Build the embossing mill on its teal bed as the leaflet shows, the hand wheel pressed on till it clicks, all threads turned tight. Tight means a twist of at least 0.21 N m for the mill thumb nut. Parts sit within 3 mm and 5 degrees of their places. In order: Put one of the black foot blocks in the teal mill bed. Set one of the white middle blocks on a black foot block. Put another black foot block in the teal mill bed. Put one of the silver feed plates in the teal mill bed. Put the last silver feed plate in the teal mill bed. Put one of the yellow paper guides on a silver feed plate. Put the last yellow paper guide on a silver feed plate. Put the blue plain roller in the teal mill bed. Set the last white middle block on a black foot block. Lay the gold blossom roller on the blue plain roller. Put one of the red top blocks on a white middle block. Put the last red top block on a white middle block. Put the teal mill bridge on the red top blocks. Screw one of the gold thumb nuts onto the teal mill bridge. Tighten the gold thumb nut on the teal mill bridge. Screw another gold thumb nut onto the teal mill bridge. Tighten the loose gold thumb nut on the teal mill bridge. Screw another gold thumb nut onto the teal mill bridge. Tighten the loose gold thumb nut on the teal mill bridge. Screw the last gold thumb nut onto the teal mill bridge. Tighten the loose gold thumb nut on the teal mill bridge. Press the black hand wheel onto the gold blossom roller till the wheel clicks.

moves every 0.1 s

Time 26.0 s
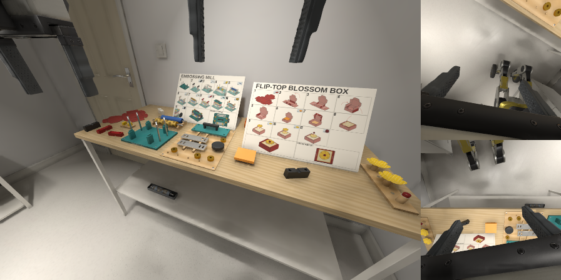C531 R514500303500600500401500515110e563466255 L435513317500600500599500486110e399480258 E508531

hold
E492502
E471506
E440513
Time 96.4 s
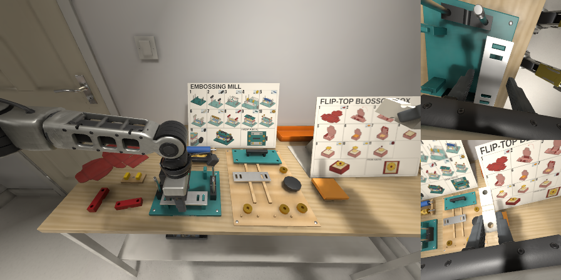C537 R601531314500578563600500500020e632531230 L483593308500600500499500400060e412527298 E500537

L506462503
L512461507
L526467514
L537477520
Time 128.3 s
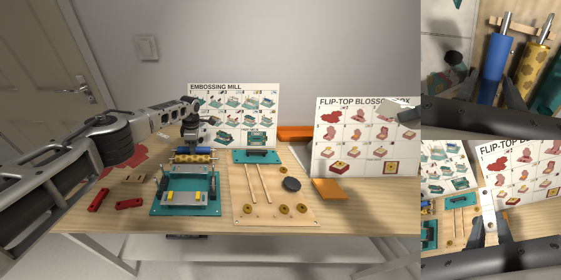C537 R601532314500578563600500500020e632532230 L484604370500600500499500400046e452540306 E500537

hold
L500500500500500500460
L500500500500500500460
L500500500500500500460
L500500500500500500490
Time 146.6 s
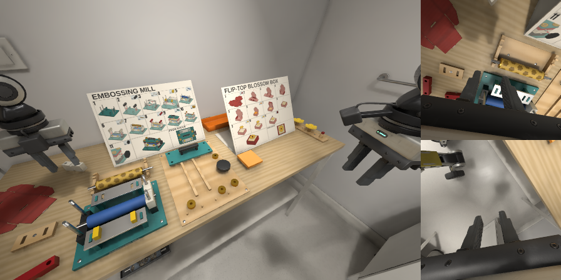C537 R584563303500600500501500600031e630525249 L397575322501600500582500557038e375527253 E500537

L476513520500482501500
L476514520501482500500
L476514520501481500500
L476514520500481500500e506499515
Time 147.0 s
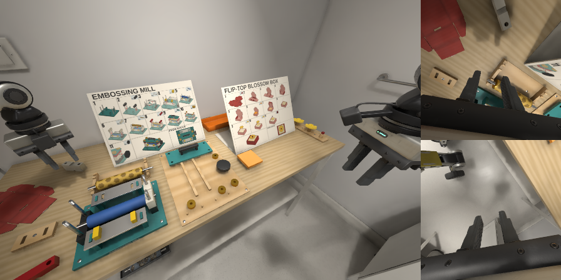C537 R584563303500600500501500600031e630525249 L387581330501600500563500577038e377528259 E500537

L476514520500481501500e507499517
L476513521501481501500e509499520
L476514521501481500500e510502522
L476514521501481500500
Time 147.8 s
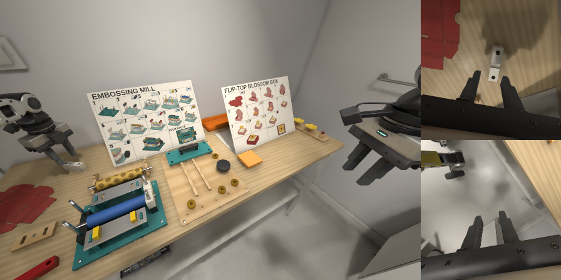C537 R584563303500600500500500600031e630525249 L367594347500600499514501599038e388531279 E500537

L492508507501494500500
L498503503501498500500
hold
hold
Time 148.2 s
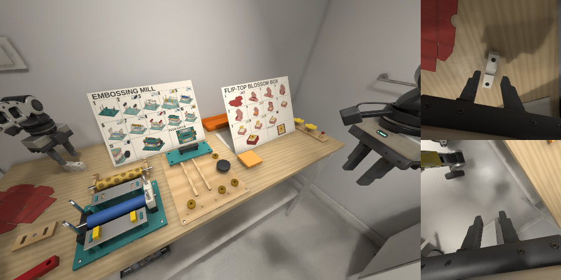C537 R584563303500600500501500600031e630525249 L365596349500600500508500600038e391533282 E500537

L500505500
L500511499
L500515499
L500516499
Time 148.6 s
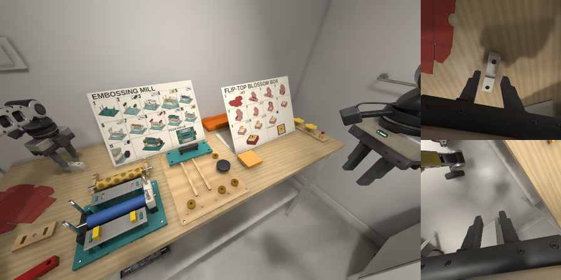C537 R584563303500600500501500600031e630525249 L365600349500600500509500600038e391534282 E500537

L500514500
L500511500
hold
L500502500
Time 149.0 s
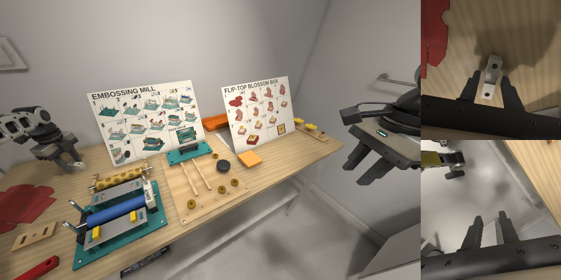C537 R584563303500600500501500600031e630525249 L365604349500600500509500600038e391537282 E500537

hold
hold
L499500500500500500462
hold
hold
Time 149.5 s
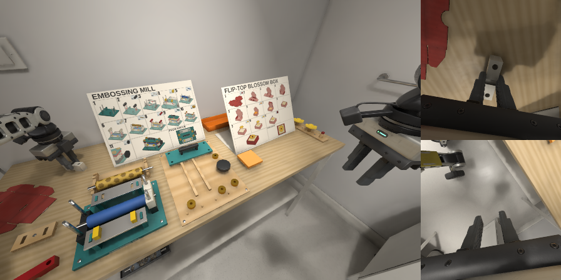C537 R584563303500600500501500600031e630525249 L365605349500600500508500600019e392537283 E500537

hold
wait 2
L504489497500502500500
L508478492500504500500
L516474482500508500500
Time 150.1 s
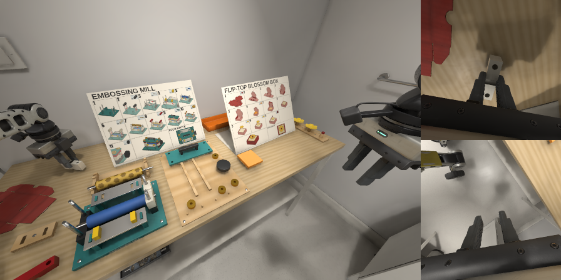C537 R584563303500600500501500600031e630525249 L367600347500600500512500599019e388534279 E500537

L524476474500513500500
L529476469500516500500e478485462
L532476467499517499500
L533477466499517499500
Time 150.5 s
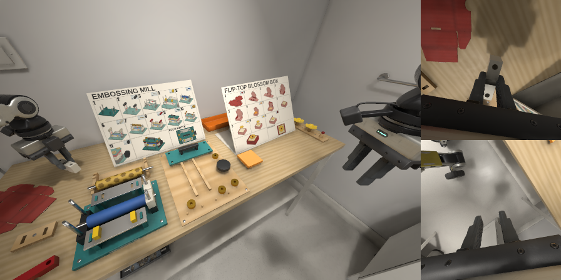C537 R584563303500600500501500600031e630525249 L378589335499600501533500594019e378528262 E500537

L533478465499517499500
L533478465499518500500
L533479465499518500500
L533480465499518499500
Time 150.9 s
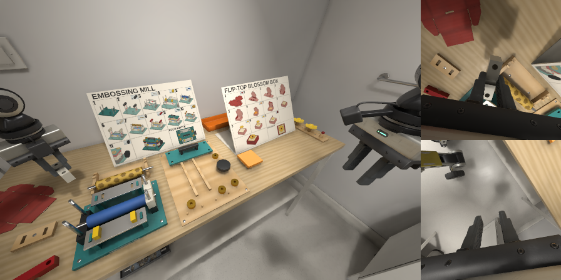C537 R584563303500600500501500600031e630525249 L392580320499600501556500583019e374528250 E500537

L533481465499518499500
L533481466499518499500
L533482466499517500500
L531485468499516500500
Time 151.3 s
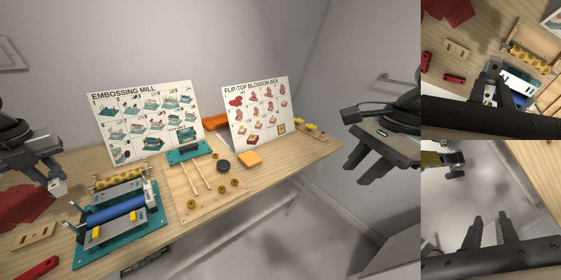C537 R584563303500600500501500600031e630525249 L406572305499600501576500565019e372529242 E500537

L528488470499515500500
L524493474499514499500
L521498478499512499500
L514505486499508499500
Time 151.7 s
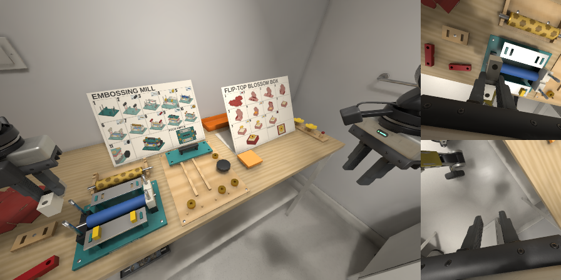C537 R584563303500600500501500600031e630525249 L417569294499600501587500549019e372529239 E500537

L507511493
L503511498499501500500
L501506500
L500502500
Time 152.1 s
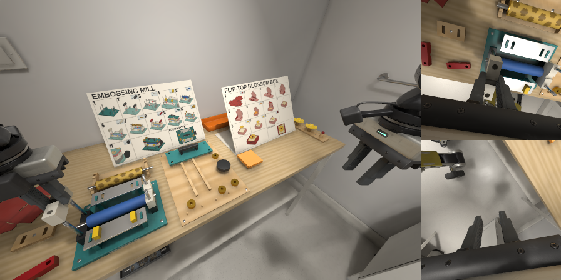C537 R584563303500600500501500600031e630525249 L419573292499600500589501546019e372530238 E500537

L500501500
hold
hold
hold
L499501500
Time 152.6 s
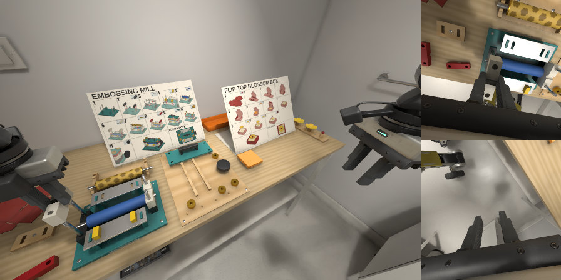C537 R584563303500600500501500600031e630525249 L419573292499600500589501546019e372530238 E500537

L498503500501500500500
L498505500
L499505500
L500504500
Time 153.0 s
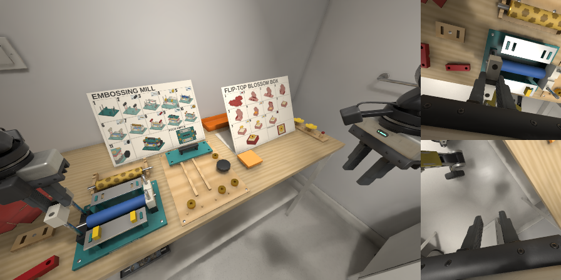C537 R584563303500600500501500600031e630525249 L418575292499600500589500546019e372530237 E500537

L500504500
L500505500
L500505500
L500503500
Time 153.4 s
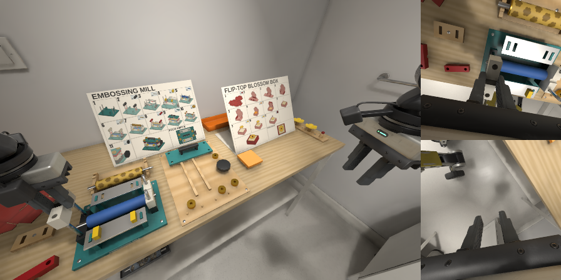C537 R584563303500600500501500600031e630525249 L418577292499600500589500546019e372531237 E500537

L500501500
hold
hold
L500508500
L500517500
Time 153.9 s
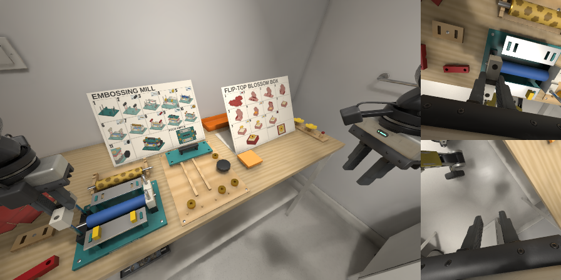C537 R584563303500600500501500600031e630525249 L418579292499600500589500546019e372531237 E500537

L500524500
L500525499
L500523499
L500520500
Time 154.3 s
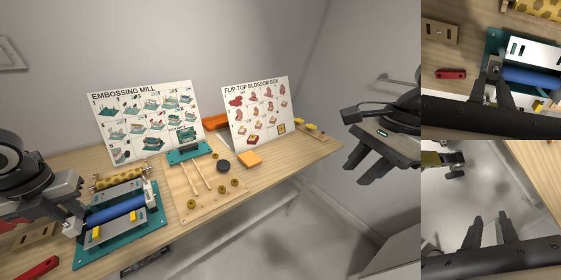C537 R584563303500600500501500600031e630525249 L418590292500600500589500546019e372532236 E500537

L500516500
L500512500
L500506500
hold
hold
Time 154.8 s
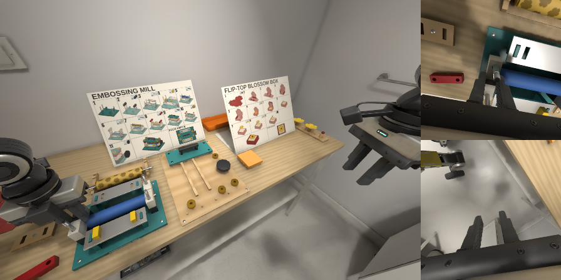C537 R584563303500600500501500600031e630525249 L418594292500600500589500546019e372532236 E500537

L500501500500500500512
hold
hold
hold
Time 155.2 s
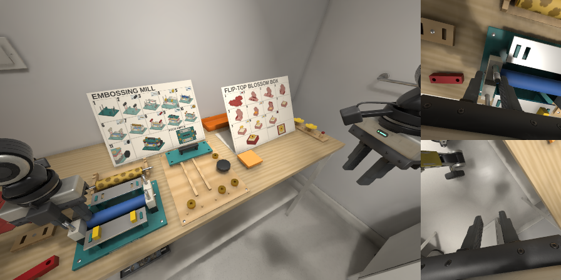C537 R584563303500600500501500600031e630525249 L418594292500600500589500546031e372532236 E500537

L500495500
L500485500
L500484500
L500491500
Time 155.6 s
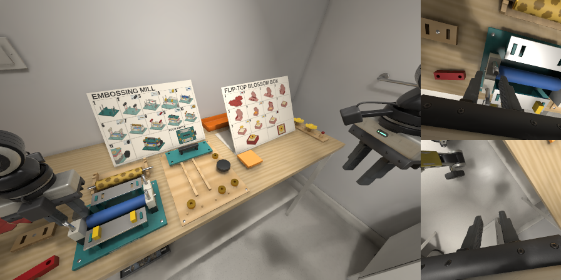C537 R584563303500600500501500600031e630525249 L418589292500600501589500546031e372532236 E500537

hold
hold
hold
L500487500500500500519
L500474502500502500500
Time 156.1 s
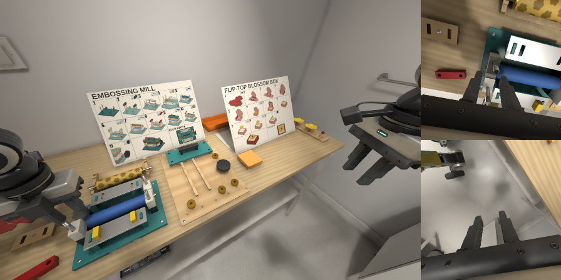C537 R584563303500600500501500600031e630525249 L418587292500600500589500546046e372531236 E500537

L501471506500507500500
L501476511500513500500
L501484515500517500500
L501492516500518500500
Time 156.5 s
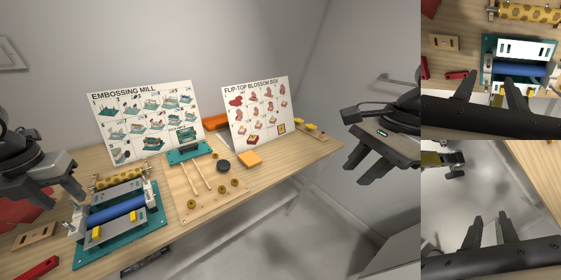C537 R584563303500600500501500600031e630525249 L418577296500600501595500530050e372530240 E500537

L502497516500518500500e503494516
L501500516500517500500e504494515
L501502516500517500500e504495514
L501503516500518500500e503497514
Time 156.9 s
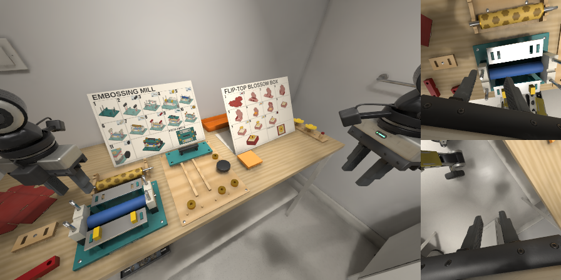C537 R584563303500600500500500600031e630525249 L419577303500600500600500504050e373528247 E500537

L501504516500518500500e503497513
L501505516500518500500
L501506516500517501500
L501506516500517501500
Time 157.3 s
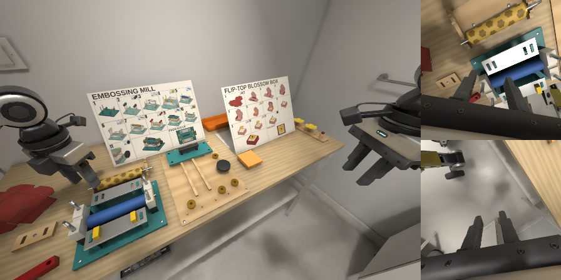C537 R584563303500600500501500600031e630525249 L420579310500600500597500478050e375527253 E500537

L501507516500518500500
L501507516501518500500
L501508516501518500500
L502508516500517500500
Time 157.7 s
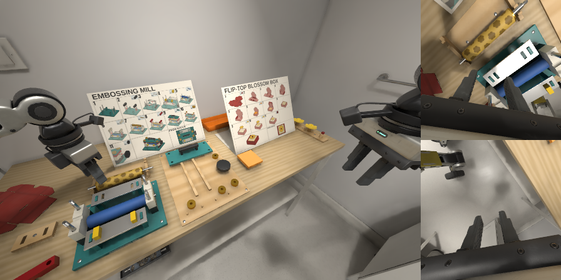C537 R584563303500600500501500600031e630525249 L420582317500600500588500452050e377527259 E500537

L501509516500517500500
L501509516500518500500
L501510516500518500500
L501511516500517500500
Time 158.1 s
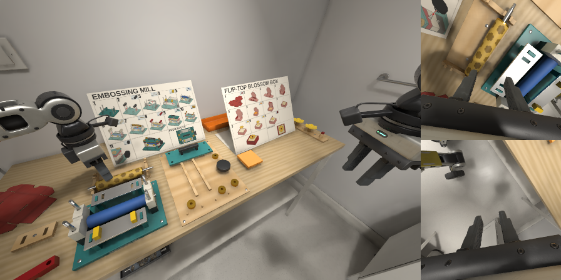C537 R584563303500600500501500600031e630525249 L421586324500600500572500431050e379528265 E500537

L501511516500517501500e506499512
L501512515501518500500e507500513
L501512515501516500500e506502511
L501513512500514500500e505503509
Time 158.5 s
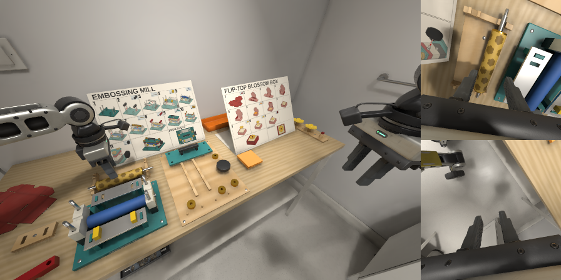C537 R584563303500600500501500600031e630525249 L421591330500600500553500415050e382528270 E500537

L500509507500508500500
hold
hold
L500499500
hold
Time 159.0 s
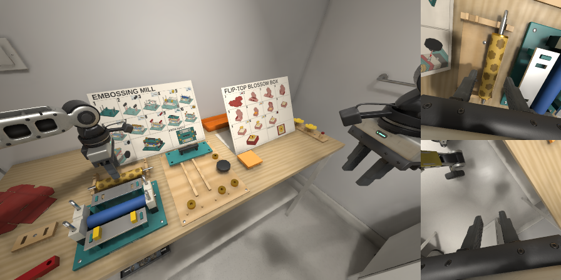C537 R584563303500600500501500600031e630525249 L421593332500600500546500411050e383529271 E500537

hold
L501507500
L501515500500501500500
L500520500
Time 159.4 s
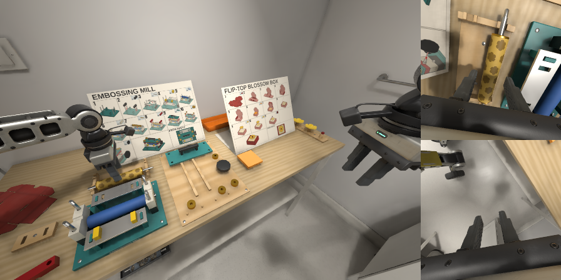C537 R584563303500600500501500600031e630525249 L421598332500600500546500411050e383530272 E500537

L500520499
L500518499
L500514500
hold
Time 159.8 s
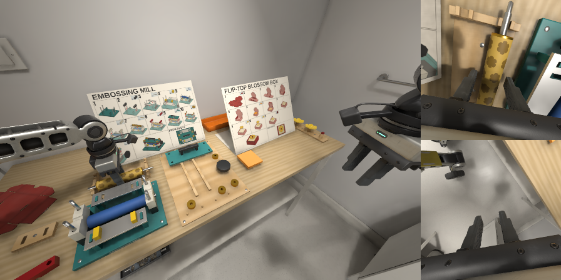C537 R584563303500600500501500600031e630525249 L421604332500600500546500411050e384532273 E500537

L500502500
hold
hold
L500500500500500500460
L500500500500500500460
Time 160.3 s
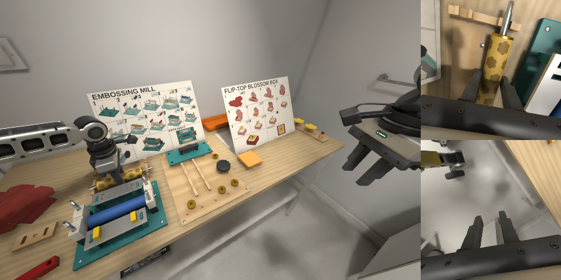C537 R584563303500600500501500600031e630525249 L421605332500600500546500411031e384533273 E500537

L500500500500500500464
hold
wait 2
L502488498
L504475494
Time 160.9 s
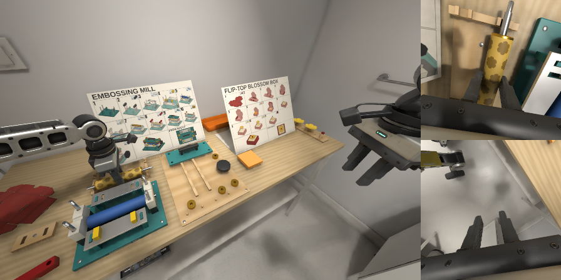C537 R584563303500600500501500600031e630525249 L422602331500600500546500411031e384532272 E500537

L508465486
L511463478
L515462473e493486486
L517463469
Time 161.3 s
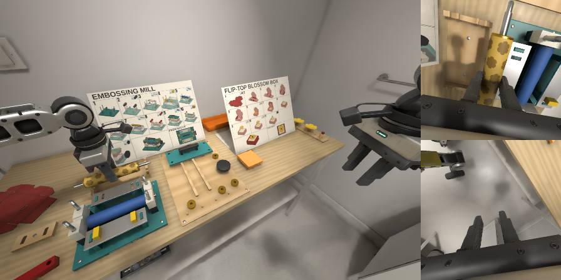C537 R584563303500600500501500600031e630525249 L427586322500600500546500411031e381527267 E500537

L518465466
L518470465
L518480466
L517491468
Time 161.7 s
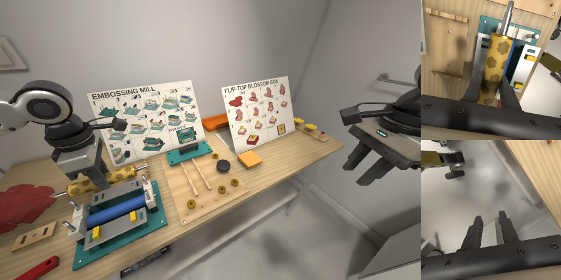C537 R584563303500600500501500600031e630525249 L434576307500600500546500411031e378524262 E500537

L513506476
L508518486
L504522494
L501518498
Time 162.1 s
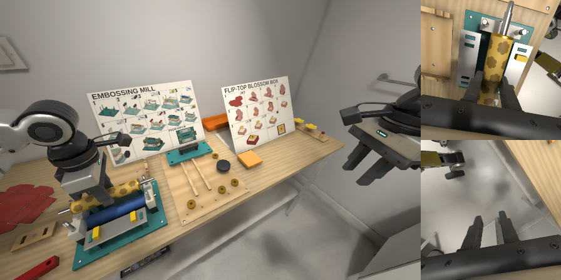C537 R584563303500600500501500600031e630525249 L437583301500600500546500411031e378526261 E500537

L500510499
L500505500
hold
L500500500
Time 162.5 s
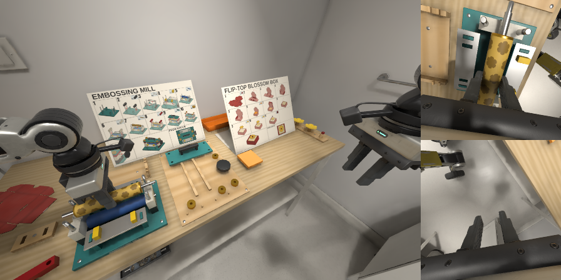C537 R584563303500600500501500600031e630525249 L437586301500600500546500411031e378528261 E500537

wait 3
L500500500
L500502500
L500504499
L500504499
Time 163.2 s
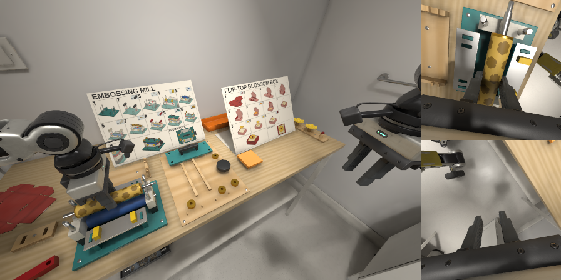C537 R584563303500600500501500600031e630525249 L437587301500600500546500411031e378528261 E500537

L500503500
L500503500
L500503500
L500503500
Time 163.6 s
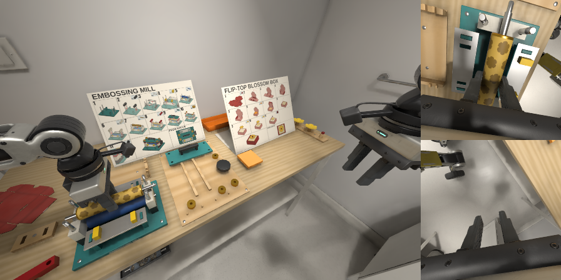C537 R584563303500600500501500600031e630525249 L437589301500600500546500411031e378529261 E500537

L500502500
hold
hold
hold
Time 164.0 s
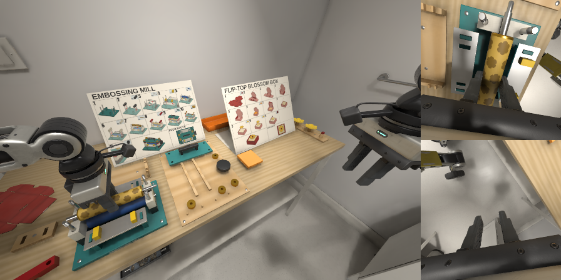C537 R584563303500600500501500600031e630525249 L437590301500600500546500411031e378529261 E500537

L500504500
L500509500
L500507500
hold
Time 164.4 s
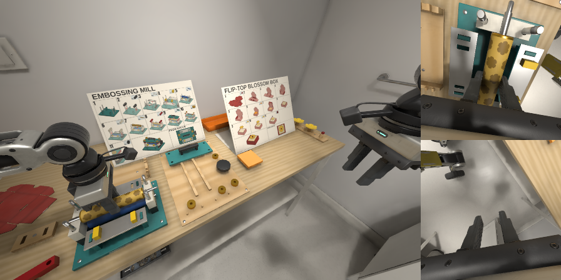C537 R584563303500600500501500600031e630525249 L437592301500600500546500411031e378530261 E500537

L500500500
hold
L500499500
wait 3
L500500500500500500540
L500500500500500500540
L500500500500500500540
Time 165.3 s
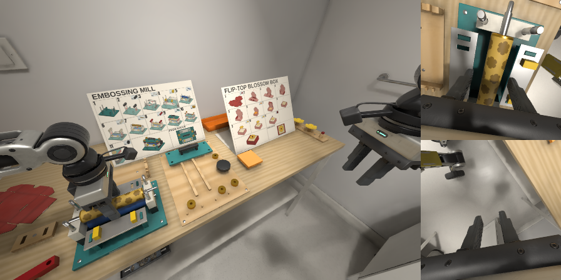C537 R584563303500600500501500600031e630525249 L437592301500600500546500411071e378530261 E500537

L500500500500500500523
hold
hold
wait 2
L500488500
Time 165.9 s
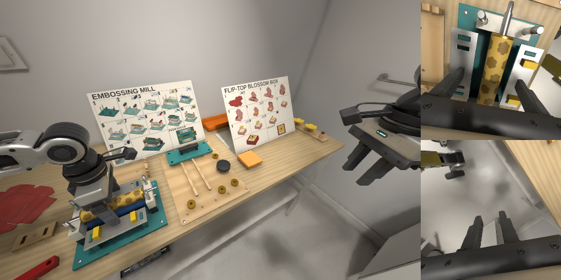C537 R584563303500600500501500600031e630525249 L437592301500600500546500411094e378530261 E500537

L500477500500499500500
L500479501500494500500
L500487502500487500500
L500492504500483500500
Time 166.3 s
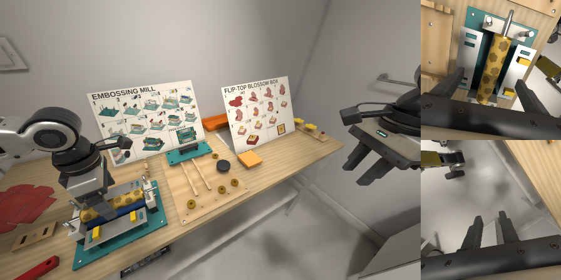C537 R584563303500600500501500600031e630525249 L437584302500600500554500416094e377528261 E500537

L500493504500483500500
L499494504500483500500
L499494504500482500500
L500494503500482500500
